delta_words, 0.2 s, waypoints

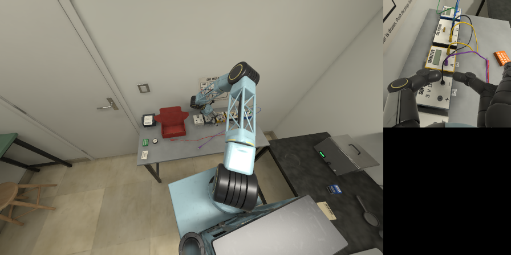R 221 905 836, 69 70 19, 28 -2 -96, 23, tips 0 -24 158, 30 125 157, 0 22 160, -30 125 157. Camera 1024, 0 80 60, 100 0 0

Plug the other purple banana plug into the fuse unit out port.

R left 17 up 3 near 33 tipnear 4 ccw 1 tipleft 8 close 1t500500500i500501500m500500500r500500500
